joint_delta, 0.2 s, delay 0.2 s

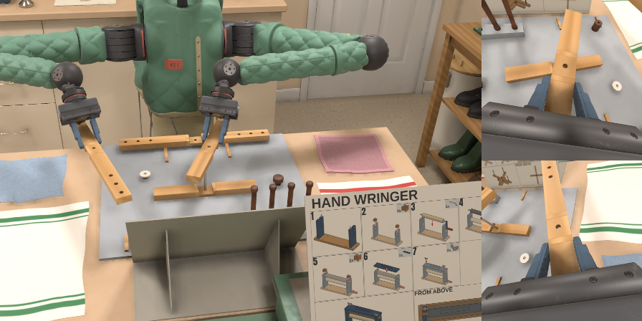R joints 106 73 -93 127 -111 55 42, 736 -317 153, 73 27 -63, 35 -94 -1, 40. L joints 105 43 -94 126 -120 68 69, 729 35 135, 68 -28 -68, -39 -92 0, 40. Torso joints 501. Base. Camera 2182 -135 1060, -81 14 -56, 15 99 3

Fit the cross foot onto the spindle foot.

R483514488518419524589490 L502415479443451617666490 B500500500
